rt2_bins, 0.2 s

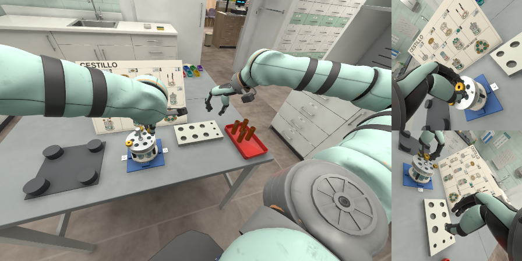R 396 -372 202, 0 0 -100, 94 34 0, 28, tips 13 19 104, 20 60 105, 5 59 105. L 460 -151 165, 0 0 -100, -99 11 0, 15, tips 13 -26 104, 20 -54 105, 5 -54 105. Base. Camera 138 -56 498, 52 -47 -71, -60 -80 9

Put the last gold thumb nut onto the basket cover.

0 128 128 128 128 128 128 166 128 128 128 128 128 128 128 128 128 131 128 114 128 128 130 254 128 128 128 128 128 128 128 128 128 128 128 128
